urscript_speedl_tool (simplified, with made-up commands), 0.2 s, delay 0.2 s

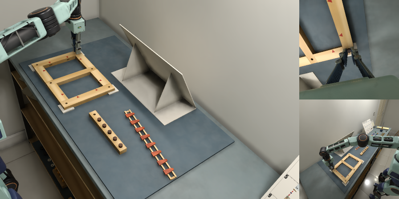R -284 925 1338, 0 100 0, -60 0 80, 15. Base. Camera 974, 7 68 73, 99 -10 0

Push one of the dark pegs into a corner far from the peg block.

speedl(in_tool([0.000, 0.000, 0.000, 0.00, 0.00, 0.00]), a=5)
rq_move(205)
set_base([0.000, 0.000, 0.00])
